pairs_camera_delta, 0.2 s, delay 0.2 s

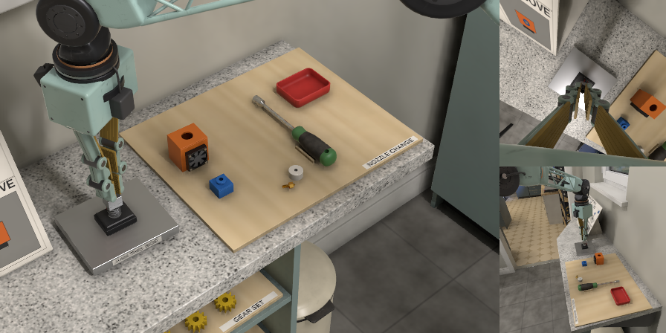R -225 28 1327, 1 71 70, 45 -63 64, 8. Base. Camera 1053, -1 -72 -70

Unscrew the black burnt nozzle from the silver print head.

position x=+0 y=+1 z=-1 rotation rx=-0.4 ry=+0.3 rz=-0.3 grip=+15 | base forward=+0 left=+0 turn_left=+0.0
